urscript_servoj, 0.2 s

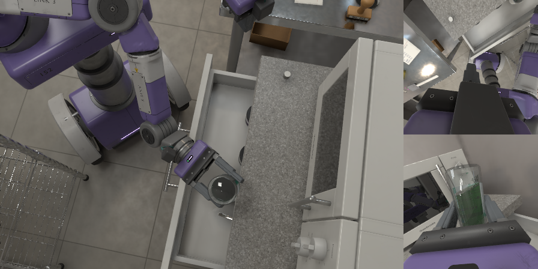R joints -58 107 -54 87 43 -65 -137, 633 85 229, 96 23 16, 26 -93 -25, 60. L joints 10 8 0 113 -23 58 3, 377 295 370, 0 0 -100, 0 -100 0, 0. Torso joints 281. Camera 675 -11 1040, -22 14 -97, 56 83 0
servoj([-1.0052, 1.8635, -0.9443, 1.5101, 0.7453, -1.1407, -2.3912]) # right
rq_move(93) # right
servoj([0.1702, 0.1344, 0.0032, 1.9691, -0.4092, 1.0190, 0.0469]) # left
rq_move(255) # left
set_torso([0.281])

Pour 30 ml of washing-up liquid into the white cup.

servoj([-1.0269, 1.8724, -0.9575, 1.5152, 0.7557, -1.1351, -2.4400]) # right
rq_move(119) # right
servoj([0.1688, 0.1307, 0.0033, 1.9678, -0.4078, 1.0235, 0.0460]) # left
